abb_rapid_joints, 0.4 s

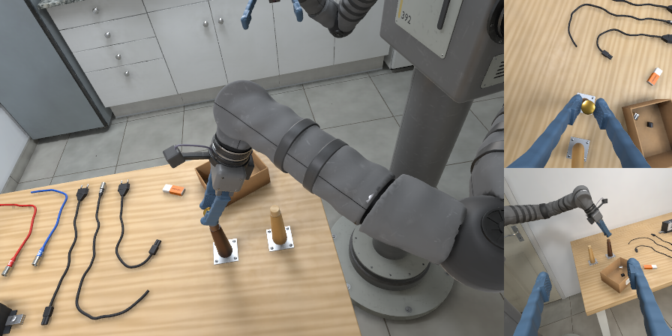R joints -3 35 35 135 -99 104 -64, 356 -239 313, 32 91 -25, 94 -34 -4, 124. L joints 75 41 -74 104 -151 100 23, 627 179 168, 43 -4 -90, -10 -100 0, 21. Camera 562 579 699, -6 -67 -74, -96 25 -15
T_ROB_R: MoveAbsJ [-2.5,35.4,35.0,134.7,-98.8,103.9,-64.0], vmax, fine, tool0;
T_ROB_R: g_MoveTo 124.0;
T_ROB_L: MoveAbsJ [75.5,41.2,-74.3,103.5,-151.2,100.3,23.3], vmax, fine, tool0;
T_ROB_L: g_MoveTo 20.6;

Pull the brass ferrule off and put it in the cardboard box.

T_ROB_L: MoveAbsJ [79.5,36.2,-80.2,106.2,-152.5,102.5,33.3], vmax, fine, tool0;
T_ROB_L: g_MoveTo 0.4;
